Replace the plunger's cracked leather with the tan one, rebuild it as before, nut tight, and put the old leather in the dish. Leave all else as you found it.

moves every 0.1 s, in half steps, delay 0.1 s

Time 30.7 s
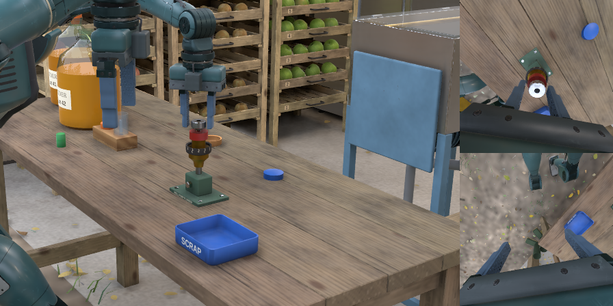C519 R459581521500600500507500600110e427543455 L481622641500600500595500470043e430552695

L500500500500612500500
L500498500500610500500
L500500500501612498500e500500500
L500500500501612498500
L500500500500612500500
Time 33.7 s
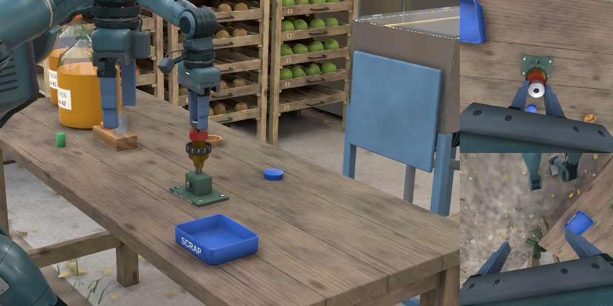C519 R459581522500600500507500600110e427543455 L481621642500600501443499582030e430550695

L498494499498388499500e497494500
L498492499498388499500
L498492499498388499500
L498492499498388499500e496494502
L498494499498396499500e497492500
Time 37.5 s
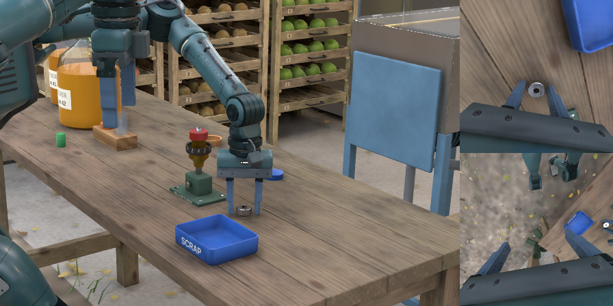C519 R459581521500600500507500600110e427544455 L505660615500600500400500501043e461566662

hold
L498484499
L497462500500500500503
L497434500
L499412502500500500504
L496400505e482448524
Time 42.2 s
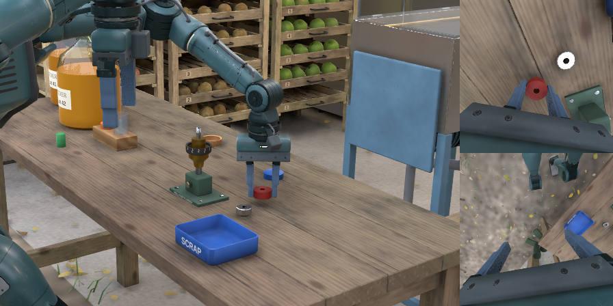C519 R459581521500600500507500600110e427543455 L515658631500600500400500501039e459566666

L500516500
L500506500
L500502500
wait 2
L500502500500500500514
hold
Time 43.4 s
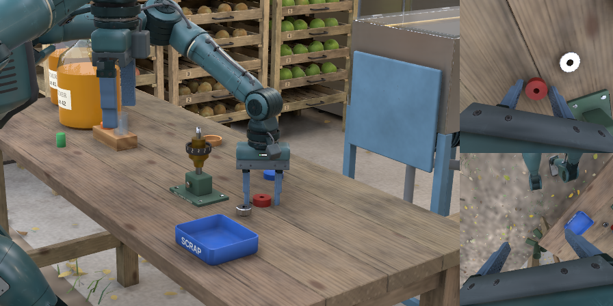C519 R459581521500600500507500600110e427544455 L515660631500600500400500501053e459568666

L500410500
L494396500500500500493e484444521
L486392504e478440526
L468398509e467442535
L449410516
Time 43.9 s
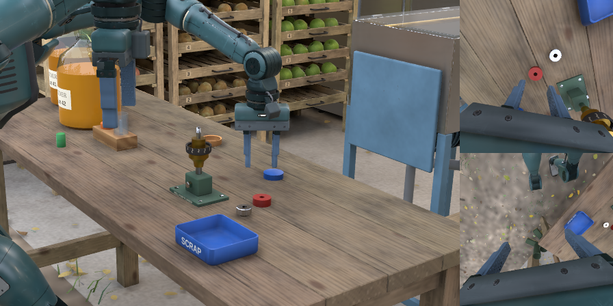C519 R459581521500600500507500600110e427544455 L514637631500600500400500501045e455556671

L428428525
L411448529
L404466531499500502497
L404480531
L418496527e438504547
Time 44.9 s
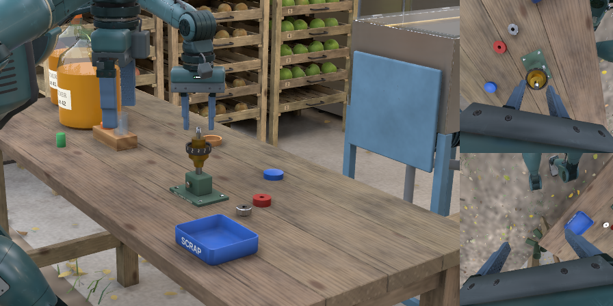C519 R459581521500600500507500600110e427544455 L481624641500600500400500501042e430551695

L502526501
hold
hold
L500500500
L500500500500500500460
hold
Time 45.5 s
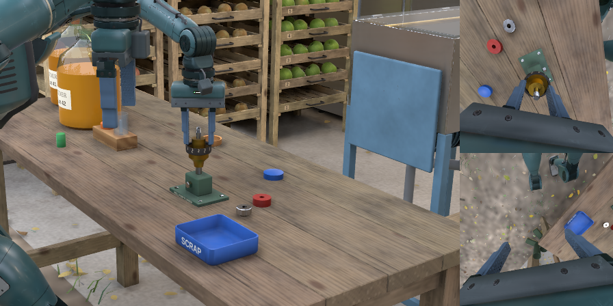C519 R459581521500600500507500600110e427544455 L481631642500600500400500501042e431555695

hold
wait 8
L502500501
hold
hold
L500480500
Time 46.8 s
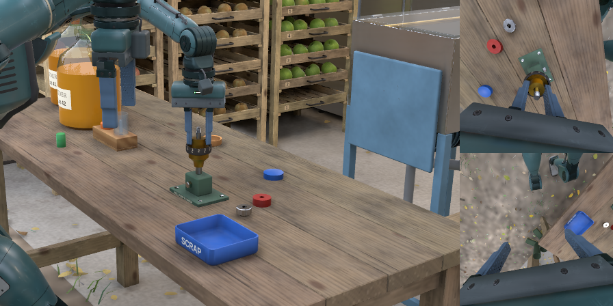C519 R459581521500600500507500600110e427544455 L481631642500600500400500501029e432555695

L500456500
L500438500
L500432500
L506432500
L513440503
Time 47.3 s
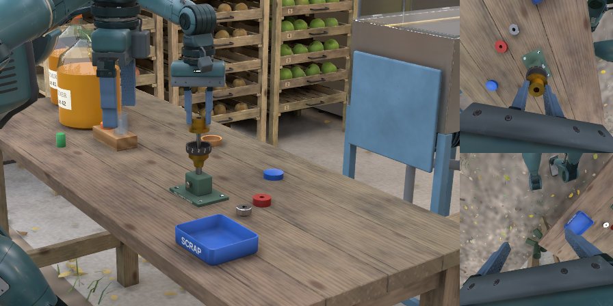C519 R459581522500600500507500600110e427544455 L481618642500600500400500501029e429552695

L532466506
L556490512e530488478
L579514516e542490470
L592526519e550498464
L592542519e554508459
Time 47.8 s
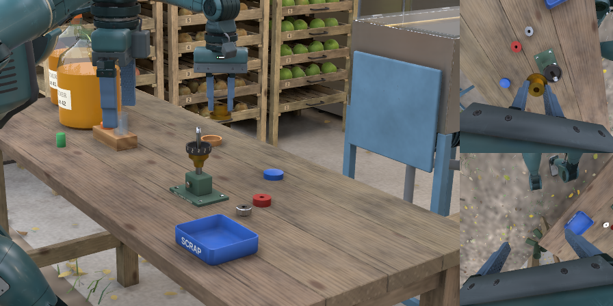C519 R459581522500600500507500600110e427544455 L495614645499600500400499501029e435549691

L586554520e551518460
L573570516e547526461
L559584512
L539596507
L522602506
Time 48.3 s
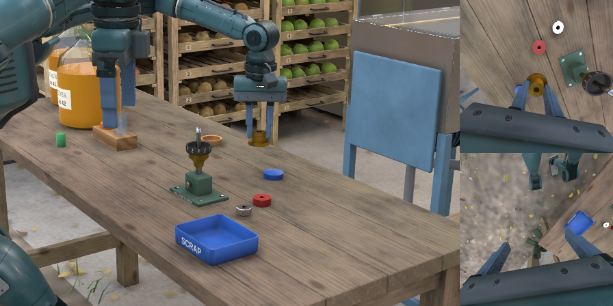C519 R459581521500600500507500600110e427544455 L514632649499600500400499501029e448555681

L509600502
L502588501e514536483
L500568500
L500546500
L500528500
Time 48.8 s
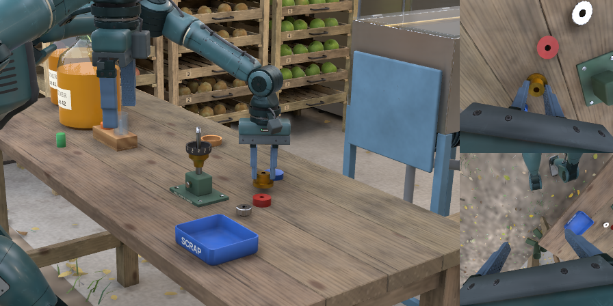C519 R459581521500600500507500600110e427544455 L516654649500600500400500501029e453566675

L500516500
L500508500
hold
hold
L500500500
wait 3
L500500500500500500513
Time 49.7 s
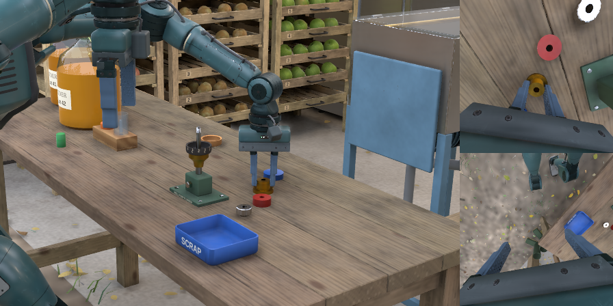C519 R459581521500600500507500600110e427544455 L516657649500600500400500501029e454568675

hold
hold
hold
hold
L500482500
L499458502500500500511
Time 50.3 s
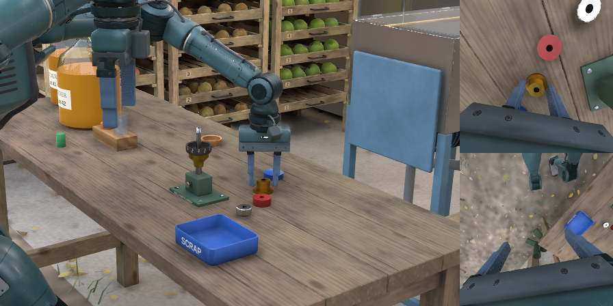C519 R459581521500600500507500600110e427544455 L516657649500600500400500501042e454568675

L497426500
L494402498500500500524
L483392496e476446524
L466398494499500502507e471448528
L444412488
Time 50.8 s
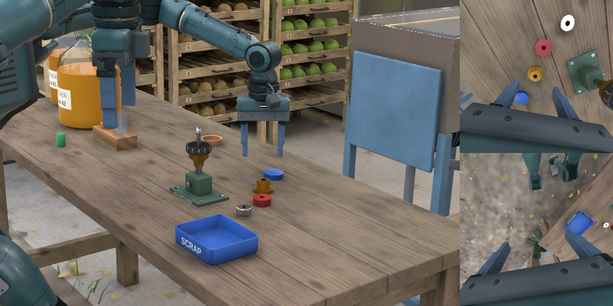C519 R459581521500600500507500600110e427544455 L515637649501600500400501501067e450558680

L424428484
L408448481
L396466479
L401482480502500501500e447492536
L417496483
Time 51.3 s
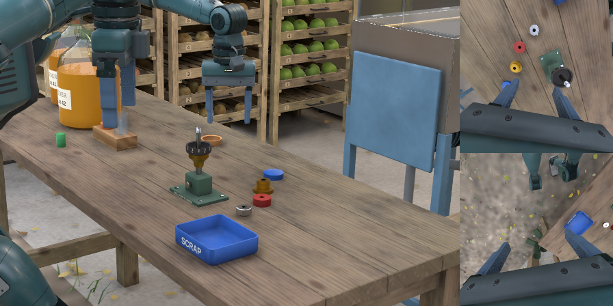C519 R459581521500600500507500600110e427544455 L494619645500600500400500501068e436552691

L445520487
L471546493
L489564498
L496568499
L500558500
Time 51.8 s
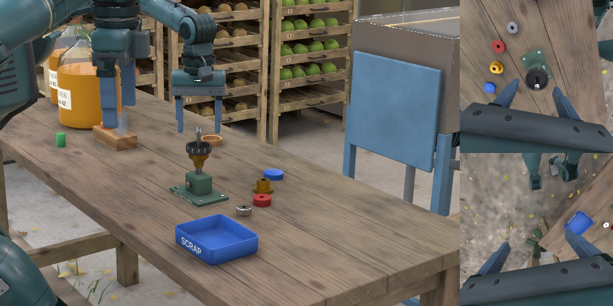C519 R459581521500600500507500600110e427544455 L481626642500600500400500501068e431554695

L501540498
L500522500
hold
hold
L501498498500500500482
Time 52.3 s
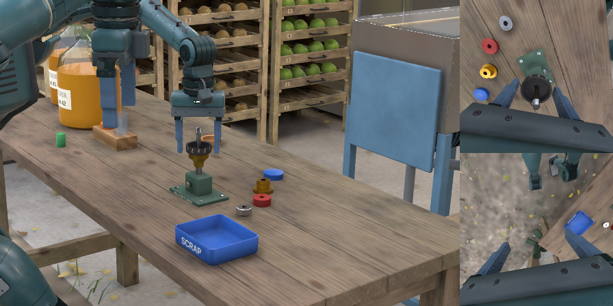C519 R459581521500600500507500600110e427544455 L481636642500600500400500501068e432557694

hold
L500500500
hold
hold
hold
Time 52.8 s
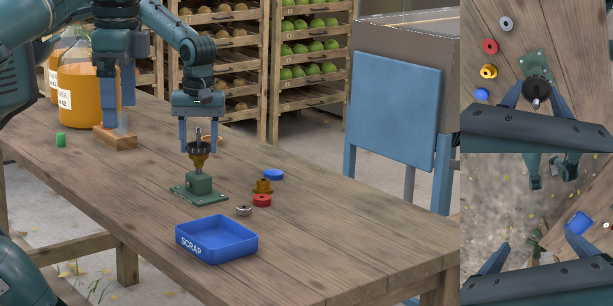C519 R459581521500600500507500600110e427544455 L481636642500600500400500501053e432557694

L500478500500500500495
L500454500
L500438500e488478505
L498432499500500500505e490478502
L500432494e490476502
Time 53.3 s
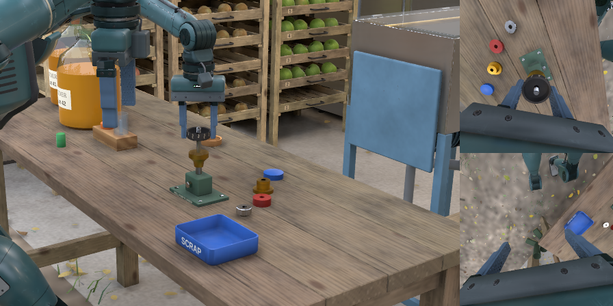C519 R459581522500600500507500600110e427544455 L481626642500600500400500501051e431554695

L502440489500502500500
L505462467500506500500
L510488443500510500500
L514508417500516500500
L517520401500518500500
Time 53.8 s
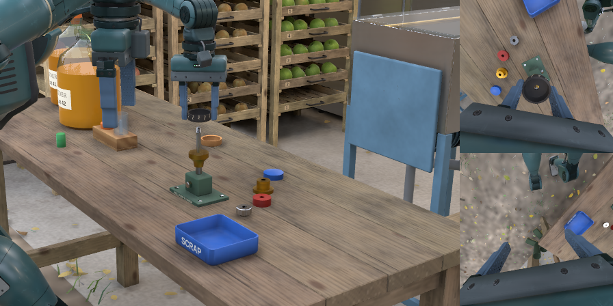C519 R459581522500600500507500600110e427544455 L482615633500600500400500506051e434549692

L517524395500518500500e574486427
L517524395500518500500e571488419
L517524395498518499500
L517526395498518499500
L517528398498520499500
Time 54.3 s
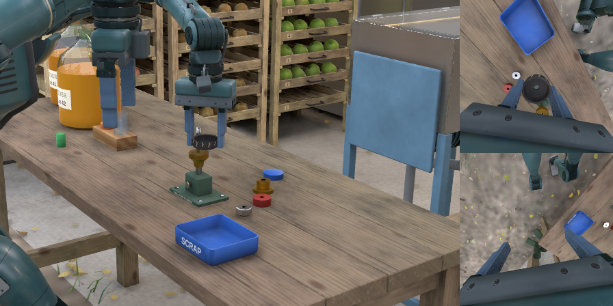C519 R459581521500600500507500600110e427544455 L487622605500600501403500523051e453546672

L517534401500520500500
L516550408500520500500e541524411
L514564417498520499500
L511578438498518499500
L509586460500514500500
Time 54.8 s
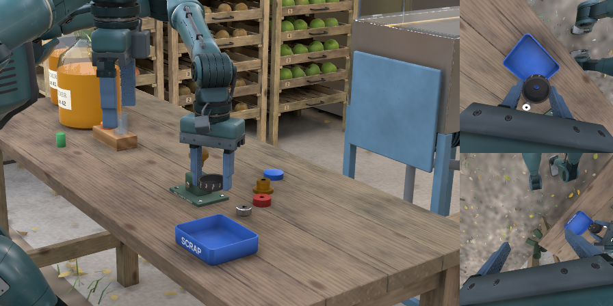C519 R459581521500600500507500600110e427544455 L491635580500600500409500541051e465553648

L504572480500508500500
L502550491498504499500
L501524498498502499500
hold
hold
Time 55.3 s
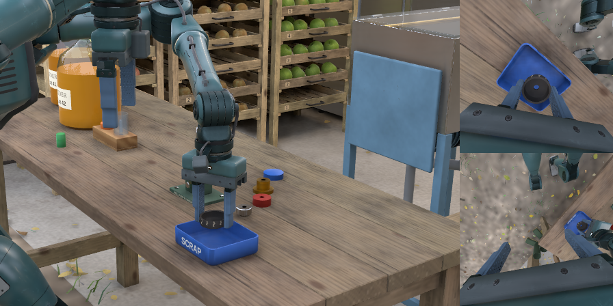C519 R459581522500600500507500600110e427544455 L491649576500600500411500546051e468563641

hold
L500500500
L503512500
L505532497e503516484
L505544497e501520480
L504546498
L503536500
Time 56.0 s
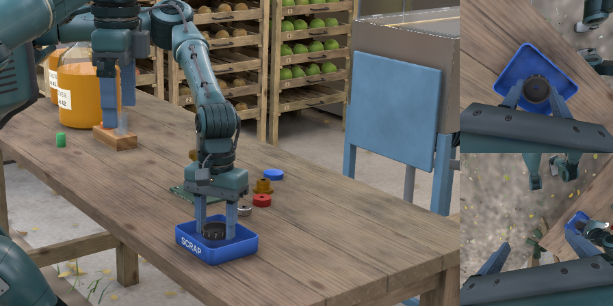C519 R459581521500600500507500600110e427544455 L492656575500600500411500546051e468566639

L500526500
L500514500
hold
hold
L500500500
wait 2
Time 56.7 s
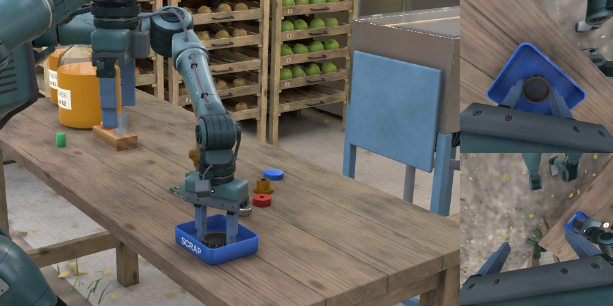C519 R459581521500600500507500600110e427544455 L492660575500600500411500546051e468569637

hold
L500500500500500500513
hold
hold
hold
hold
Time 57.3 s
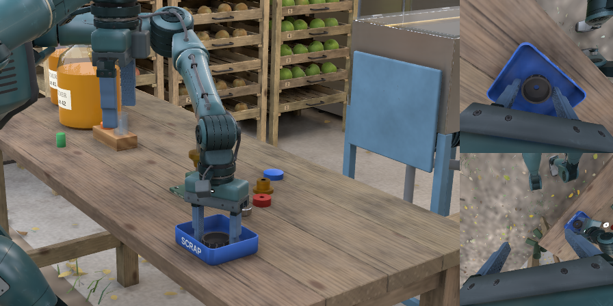C519 R459581521500600500507500600110e427544455 L492660575500600500411500546064e468569638

L500482500
L500460500
L500434500
L499418502
L500410500e495446514
L500408500e494444510
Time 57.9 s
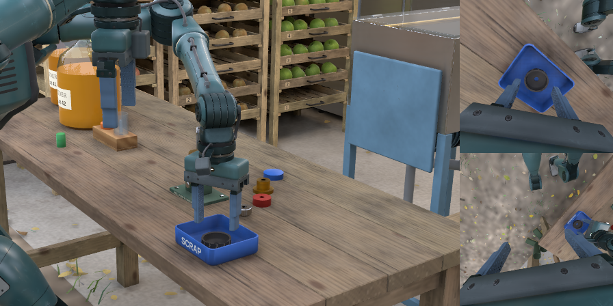C519 R459581521500600500507500600110e427544455 L492647575500600500411500546064e468562641

L498408499e492448509
L499410502
L499414513
L498420527
L495444557500496500500
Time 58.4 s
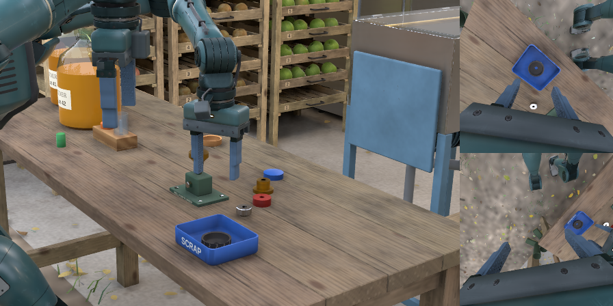C519 R459581521500600500507500600110e427544455 L493623576500600500411500546064e465549645

L495468585500494500503e471478576
L494488604502492501500e464488588
L495496610502492501500e458498591
L494500611500492500500e454508590
L492500613500492500504e448506584
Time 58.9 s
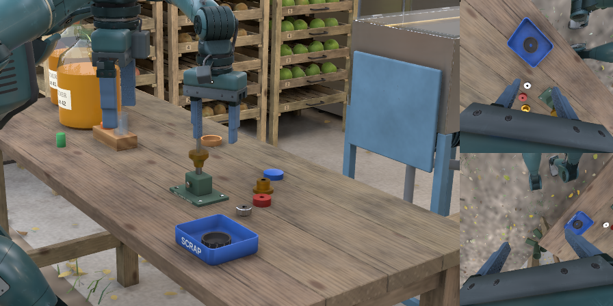C519 R459581521500600500507500600110e427544455 L491614599500600500409500541064e457545664

L494502614502492501500
L495502612502492501500
L494500611500492500500
L494500611500492500500
L494500611500492500500
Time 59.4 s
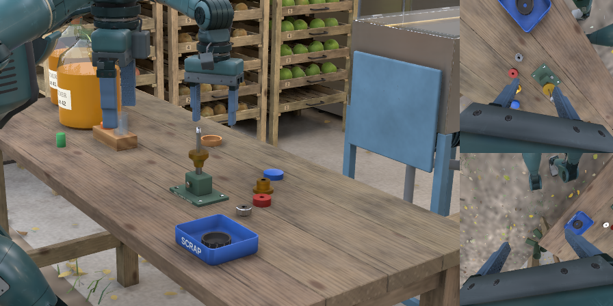C519 R459581521500600500507500600110e427544455 L490614629500600500406500534068e441549686

L495500612502492501503e434514549
L494500611502492501500
L494500611500492500500
L495502612500492500500
L495500612502492501500
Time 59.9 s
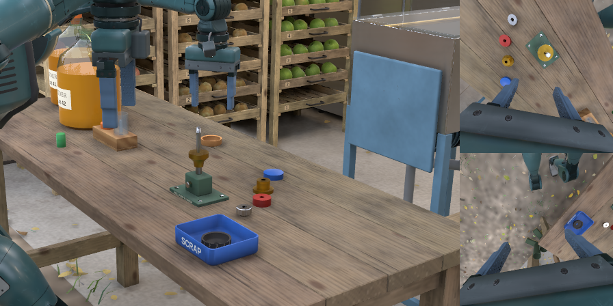C519 R459581521500600500507500600110e427544455 L488614659500600499404500527071e424554699

L494500611502492501500
L494500611501490498503
L494502611501490498500
L495502612500492500500
L495500612500492500500
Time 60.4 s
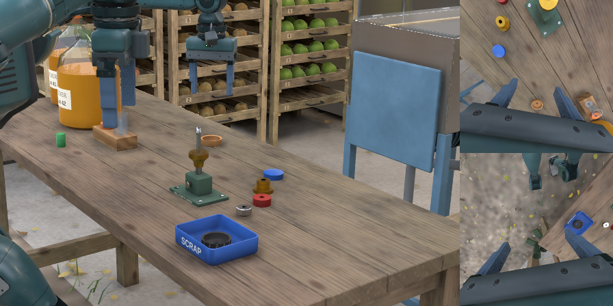C519 R459581522500600500507500600110e427544455 L486614689500600500402500519074e412560704

L495500610500492500500
L495506610503492500500
L495512610503492500503e510492495
L495524597501492498500
L499538581501490498500
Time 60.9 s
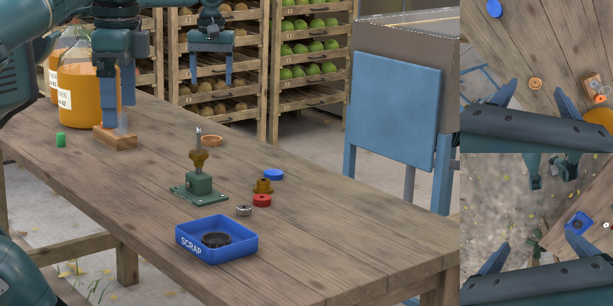C519 R459581522500600500507500600110e427544455 L485616719499600500401499512077e411561704

L499564562502492501500
L499586547502492501500
L500600527501492498500
L502606513501492498500
L502594504501494498500
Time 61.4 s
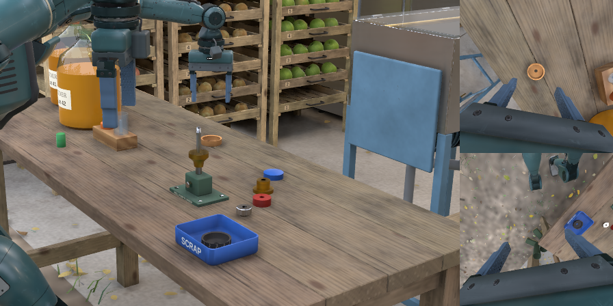C519 R459581522500600500507500600110e427544455 L484634734500600500400500504077e418563702

L502576501500496500500
L500556500
L501544498
L500526500
hold
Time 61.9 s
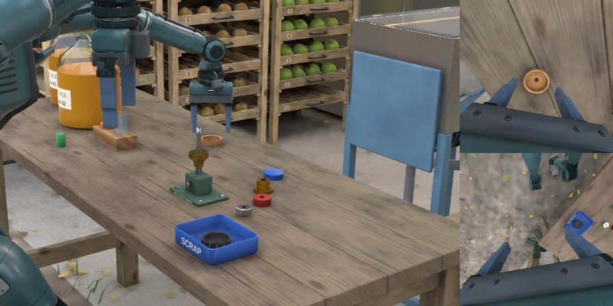C519 R459581521500600500507500600110e427544455 L484653735499600500400499501077e424570699

L500500500
hold
L500500500500500500493
L500510500e507496495
L500524497500500500493
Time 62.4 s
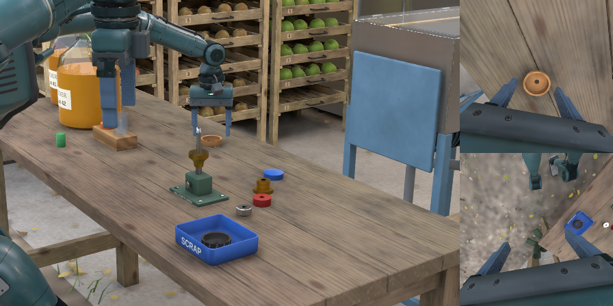C519 R459581521500600500507500600110e427544455 L484655734500600500400500501071e425570699

L500528497
L500524497
L500512500
L500504500
hold
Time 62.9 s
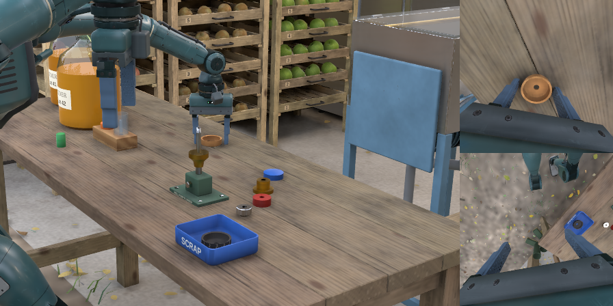C519 R459581521500600500507500600110e427544455 L484660734500600500400500501068e427572698

L500500500500500500482
hold
hold
hold
hold
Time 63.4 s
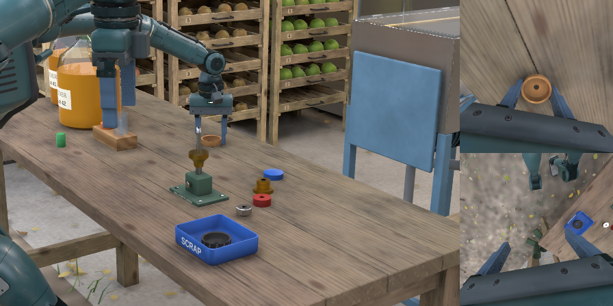C519 R459581521500600500507500600110e427544455 L484660734500600500400500501053e427572698

hold
L500478500500500500495
L500454500
L498428499
L498412496
L499402489500500500505
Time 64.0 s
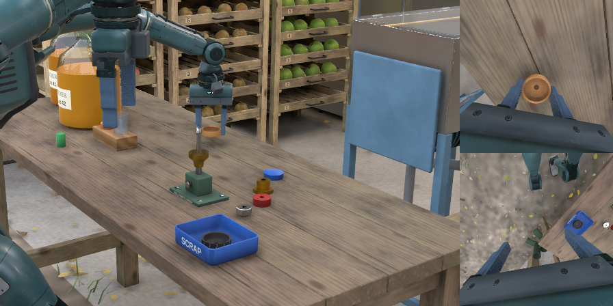C519 R459581521500600500507500600110e427544455 L484651734500600500400500501051e423568700

L498400477
L498406456
L497418436
L497438415
L496458404
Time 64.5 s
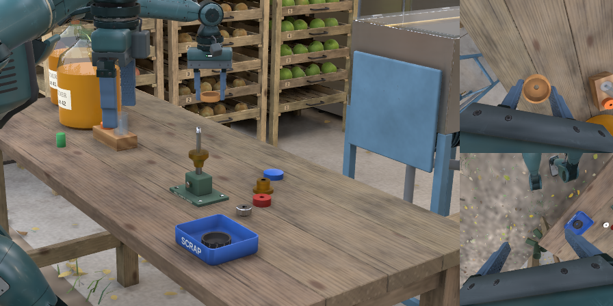C519 R459581521500600500507500600110e427544455 L484626725500600501400500501051e412563704

L497476397
L497488391
L498494390
L497494391
L497494391
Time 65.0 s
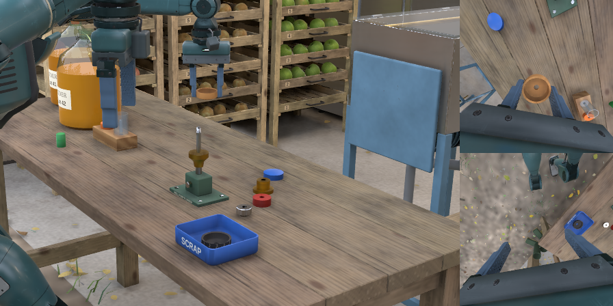C519 R459581521500600500507500600110e427544455 L483619698500600501400500501051e408563705

L497494391
L497494391499500502500
L497492391e539476486
L497492391e548472481
L498490392
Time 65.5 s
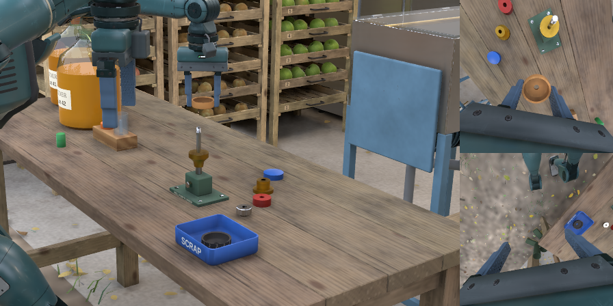C519 R459581522500600500507500600110e427544455 L482618669500600501400500501051e415560703

L497494400
L497496412
L497500436
L499508462
L500516482
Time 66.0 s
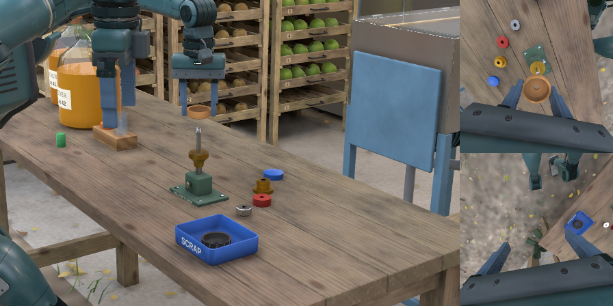C519 R459581521500600500507500600110e427544455 L481616644500600500400500501051e428555697

L501520490
L501514496
hold
hold
hold
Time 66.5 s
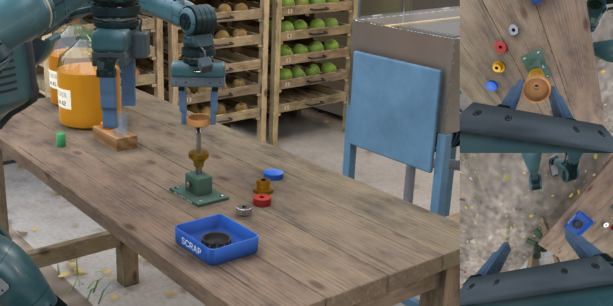C519 R459581522500600500507500600110e427544455 L481620641500600500400500501051e430556696

L500502500
L500506500
L499510502
L499512502
L500512500
L500514500
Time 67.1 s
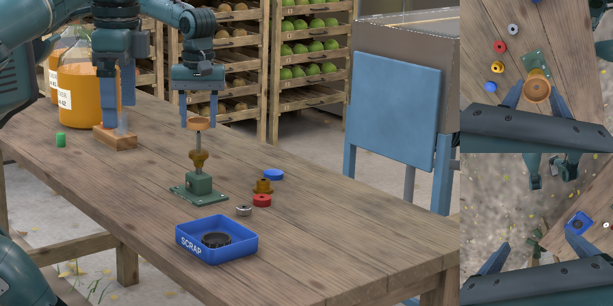C519 R459581521500600500507500600110e427544455 L481622642500600500400500501051e430556696

L499514502
L495514503
L495512503
L499510502
L501510498
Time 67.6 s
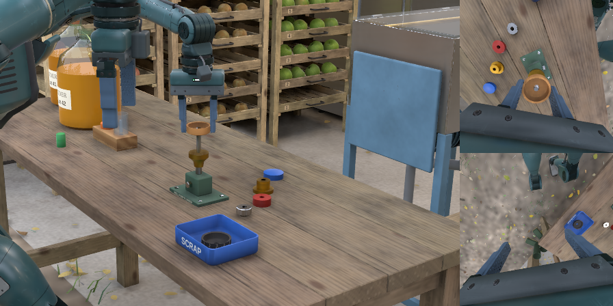C519 R459581521500600500507500600110e427544455 L481624642501600500400501501051e429557696

L502508494
L504506493
L507504498
hold
L503500500
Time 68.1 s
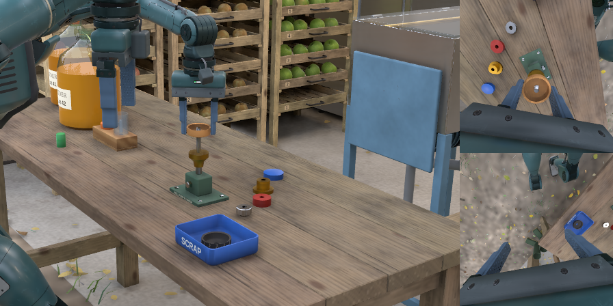C519 R459581522500600500507500600110e427544455 L481625641499600500400499501051e431557695

L500502503
L498504509
hold
L500506500
L501506498
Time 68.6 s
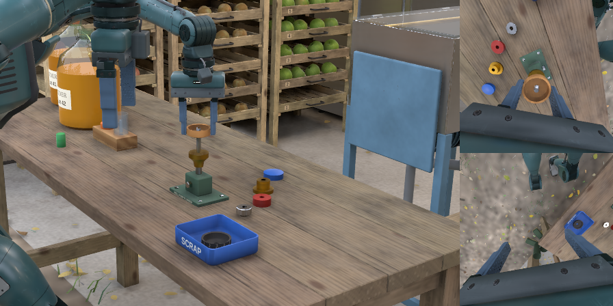C519 R459581521500600500507500600110e427544455 L481626642500600499400500501051e430558696

L501504498
hold
hold
L500516500
L500532500
L500538500
